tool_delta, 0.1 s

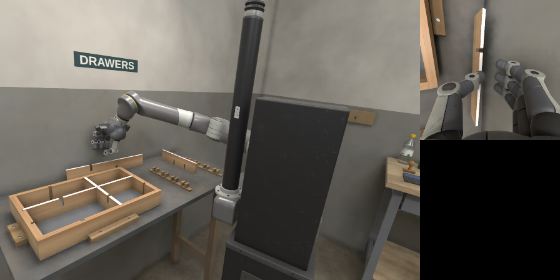R -464 368 989, -51 84 18, -67 -52 54, 20, tips 0 -23 176, 30 21 178, 0 21 178, -30 20 178. Base. Camera 499, 3 27 96, 99 -10 0

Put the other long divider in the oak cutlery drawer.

R494497513499499507501t500500500i500500500m500500500r500500500 B500500500
